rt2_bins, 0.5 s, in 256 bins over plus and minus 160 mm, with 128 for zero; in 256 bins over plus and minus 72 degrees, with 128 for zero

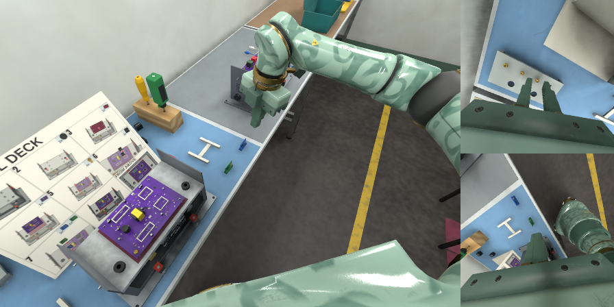R 483 -179 245, 2 10 -99, -89 -45 -6, 0. L 356 579 58, 1 -1 -100, -50 -87 0, 22. Base. Camera 112 -18 645, 58 -14 -80, -24 -97 0

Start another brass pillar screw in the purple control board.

0 128 128 128 128 128 128 255 129 128 114 128 128 128 204 128 128 128
